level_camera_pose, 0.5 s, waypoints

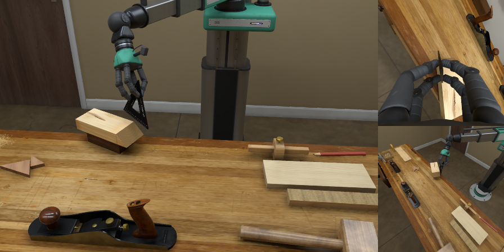R -174 523 1031, 22 79 -58, -54 -40 -74, 0, tips 18 -9 145, 18 7 145, -18 9 146, -18 -6 145. Camera 685, 0 53 85, 100 0 0
R456631508522579442446460426000t500500500i500500500m500500500r500500500

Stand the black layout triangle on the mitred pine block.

R434627506550572452440488421000t500508496i500491497m500483492r500521487
